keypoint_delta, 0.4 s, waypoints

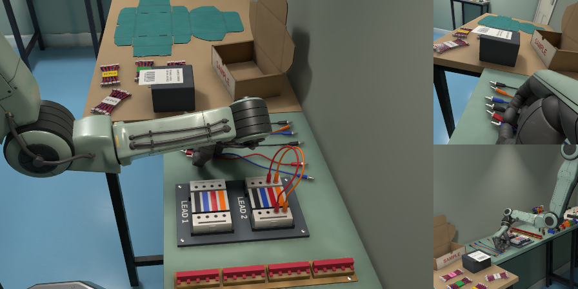R -42 630 720, -42 91 4, 9 0 100, 0, tips 22 44 129, 25 66 130, 8 52 84, -13 49 75. Base. Camera 633, 0 64 77, 100 -1 0

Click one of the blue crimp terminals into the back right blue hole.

R500500500499500496500500505t501505498i501495498m500500494r500501496 B500500500
